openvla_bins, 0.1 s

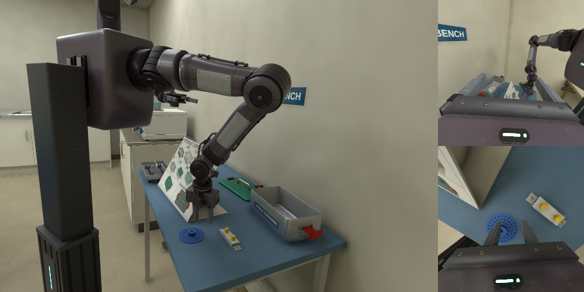R -58 264 847, 0 94 34, 92 13 -36, 44. L -162 -223 1135, 68 26 -69, -73 7 -68, 110. Base. Camera 506, 6 -97 -22

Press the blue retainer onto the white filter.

120 128 125 128 125 127 103 128 128 128 128 128 128 255 128 128 128
